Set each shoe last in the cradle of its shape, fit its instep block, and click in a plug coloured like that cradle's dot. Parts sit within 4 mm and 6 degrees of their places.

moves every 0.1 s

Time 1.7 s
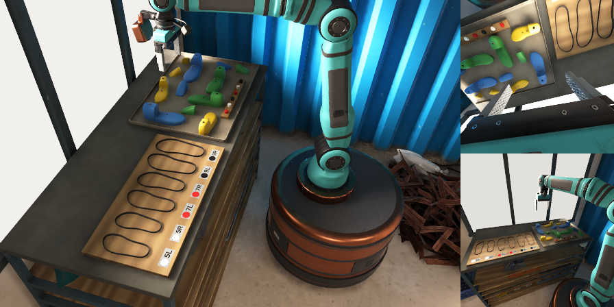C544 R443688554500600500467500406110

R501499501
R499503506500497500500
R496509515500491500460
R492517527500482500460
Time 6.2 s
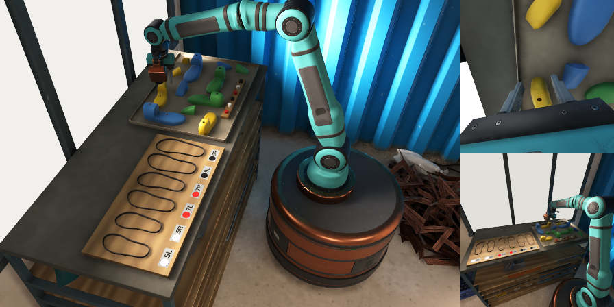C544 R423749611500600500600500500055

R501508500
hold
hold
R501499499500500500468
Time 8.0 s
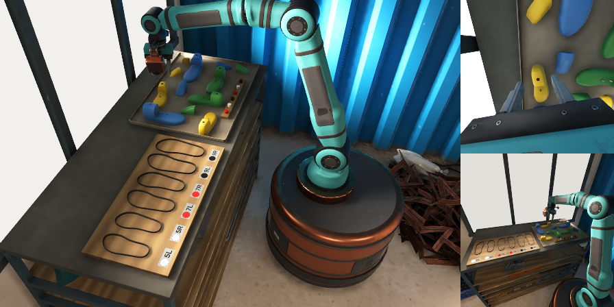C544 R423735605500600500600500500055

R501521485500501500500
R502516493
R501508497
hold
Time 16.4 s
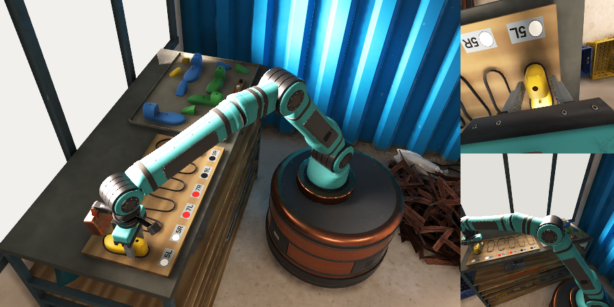C544 R430750406500600500478500402052

R501492501
R501479501
R502465504
R504455509500501500500
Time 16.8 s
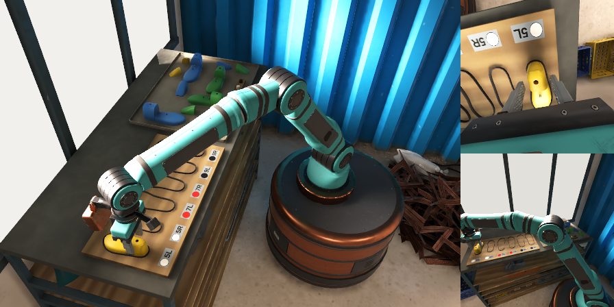C544 R430745407500600500478500402052

R509455523500505500504
R515461542500510500500
R521473561500515500500
R525484573500520500500
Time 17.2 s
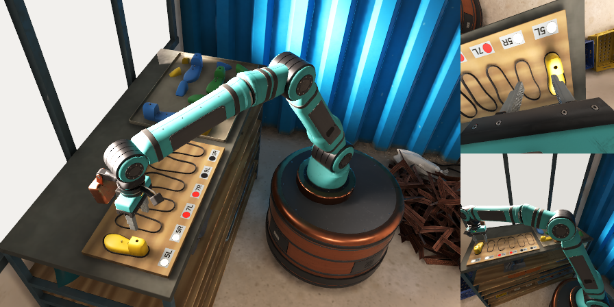C544 R435732421500600500467500406056

R526494579500524500500
R527499580500527500500
R527502580500530500500
R527502579501531500500
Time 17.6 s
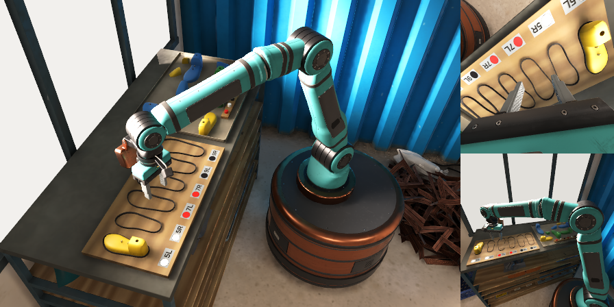C544 R443732447500600499439499421056

R527502578501532500500
R527502578501533500500
R526502578501534500500
R527502578501534500500
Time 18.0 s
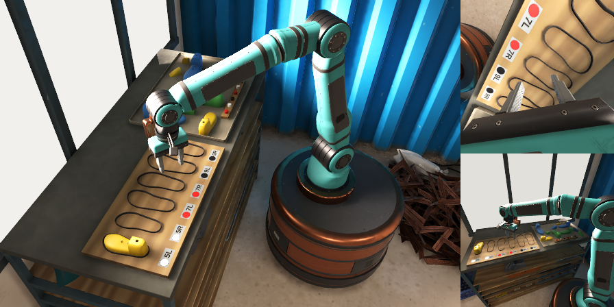C544 R451733473500600499414499449056

R526502578501534500500
R527502578501533500500
R527501579501532500500
R526501579500531500500
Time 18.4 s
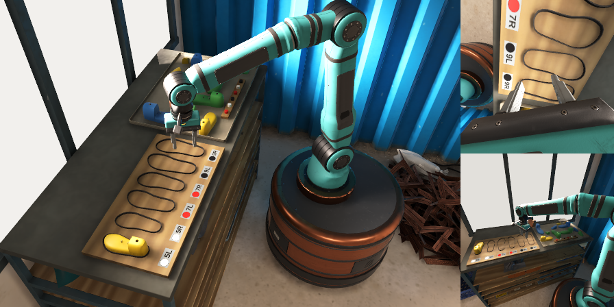C544 R459734499500600500401500485056

R526502580500530500500
R527503580500529500500
R527504579501526499500
R526507576501522500500
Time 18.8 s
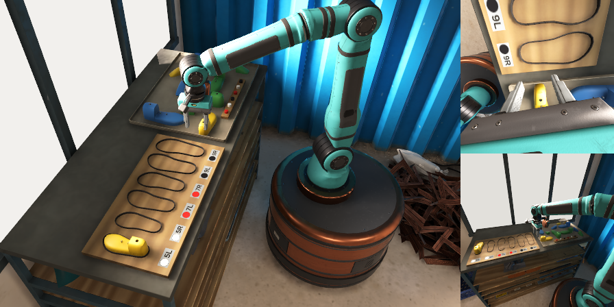C544 R467736526500600499402500518056

R521511566501517500500
R516514549501511500500
R510513531501507500500
R505509515
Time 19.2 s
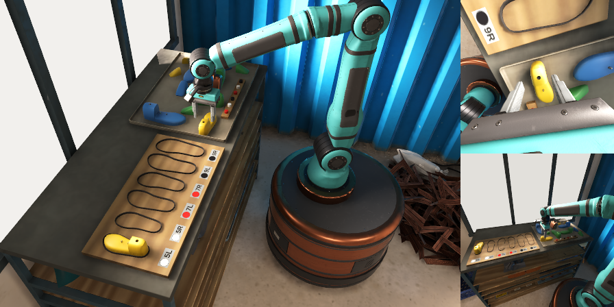C544 R471740541500600499405500530056

R502503506501501500500
hold
hold
hold
R501507500
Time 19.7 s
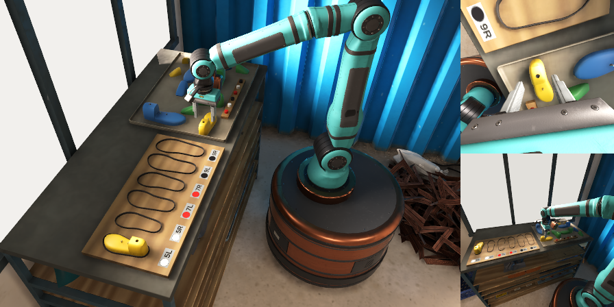C544 R472741542500600500405500531056

R500515500
R501524500
R501526500
R501523501
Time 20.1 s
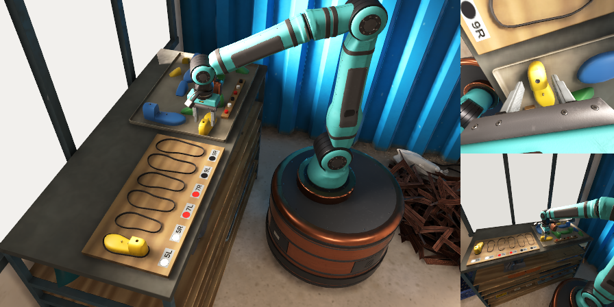C544 R472748542500600500405500531056

R501517501
hold
R501503500
R501500500
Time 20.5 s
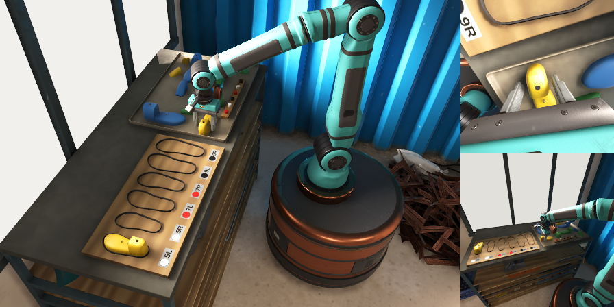C544 R472752542500600500405500531056

R501499500500500500468
hold
R501499500
hold
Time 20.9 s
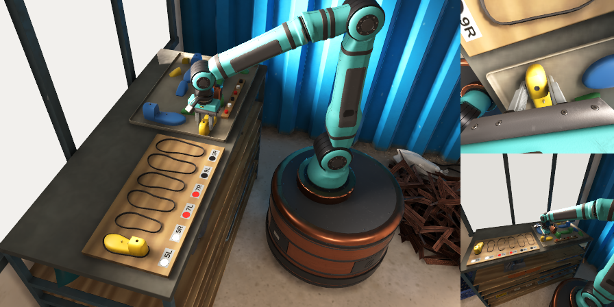C544 R472752542500600500405500531037

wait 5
R501500501
hold
hold
R500488498
R499477493500498500500
R493467477500494500500
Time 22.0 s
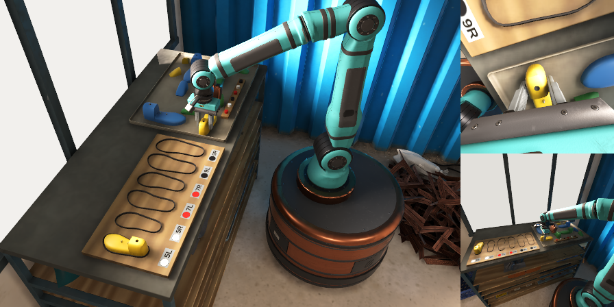C544 R471750542500600500405500531037

R488466460500489500500
R481474442500483500500
R478483430500477500500
R476491425499473500500
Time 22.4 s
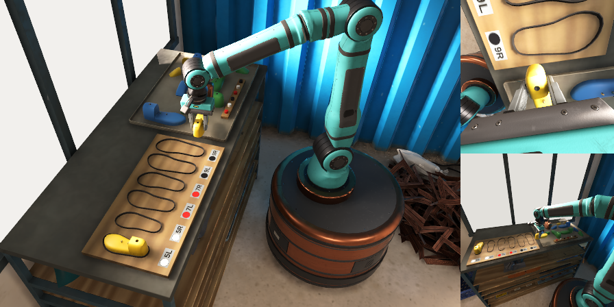C544 R466741526500600501401500514037

R476496423499470500500
R476498424499467500500
R476499425499465500500
R476499426499464500500
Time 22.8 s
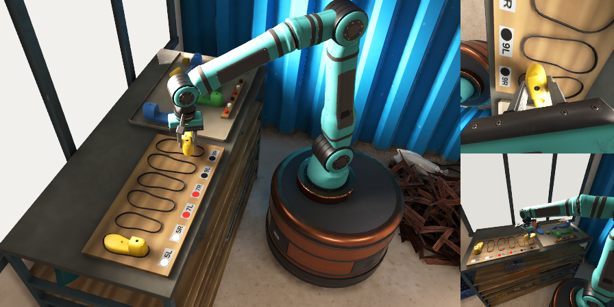C544 R458740500500600501402501478037

R477499427499464500500
R477499426499464501500
R477499426499464501500
R476499426499465501500
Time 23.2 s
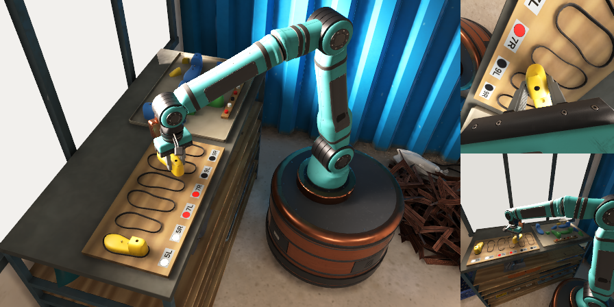C544 R451740475500600501419500441037

R476500426499466500500
R475500425499468500500
R475501424499470500500
R476503426499473500500
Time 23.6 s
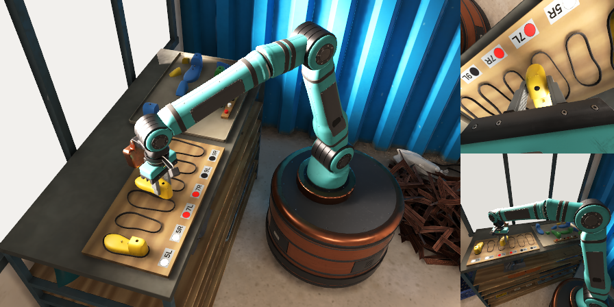C544 R444741454500600500443500418037

R478506431499477500500
R483511446499484501500
R488513462500490501500
R494510480500495501500
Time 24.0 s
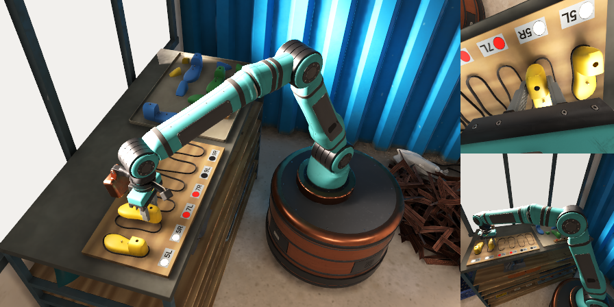C544 R437744432500600500466500406037

hold
R500500498499499500500
hold
hold
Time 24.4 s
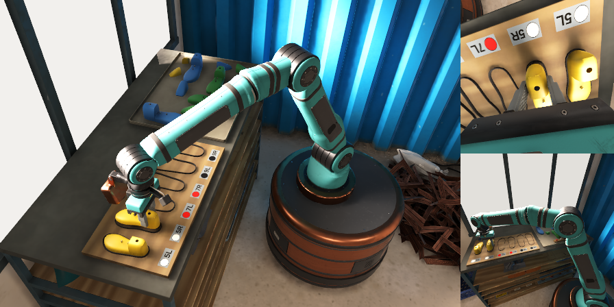C544 R436746428500600500469500405037

hold
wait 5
R501501501
R501503501
R501506501
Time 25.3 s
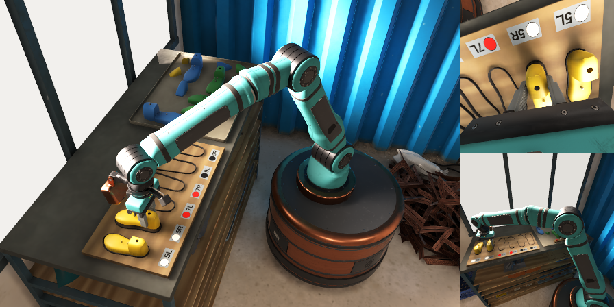C544 R436746428500600500469500405037

R501507500
R501507500
R501506500
R501504501
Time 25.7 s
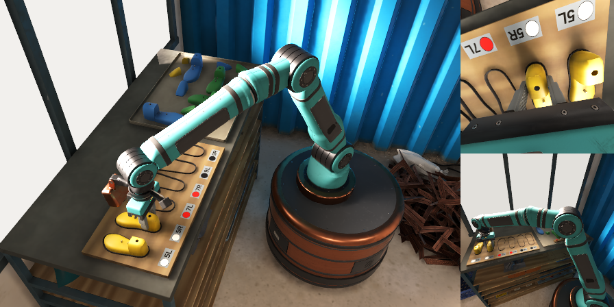C544 R436749428500600500469500405037

hold
hold
R501498500
hold
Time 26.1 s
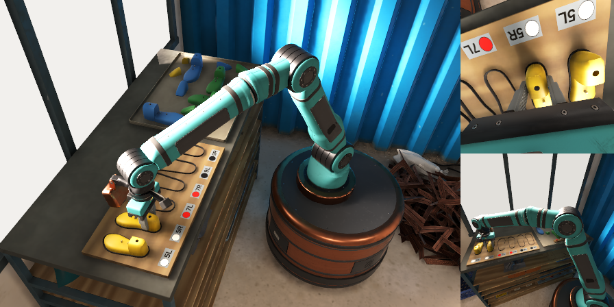C544 R436750428500600500469500405037

hold
hold
R501498501500500500514
hold
hold
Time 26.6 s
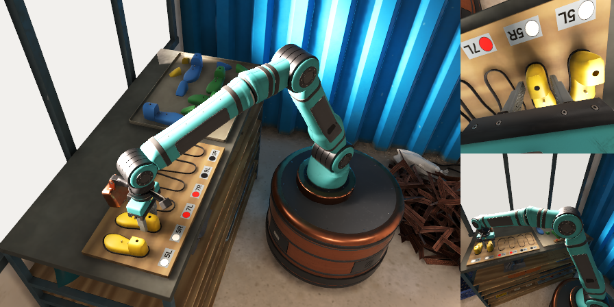C544 R436749428500600500469500405051

hold
hold
R501490500
R502478501
R502462503
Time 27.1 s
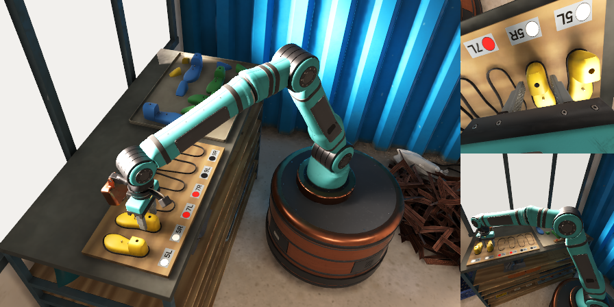C544 R436746428500600500469500405051

R503452506
R506451520500498500500
R511458537500495500509
R515470557500492500500
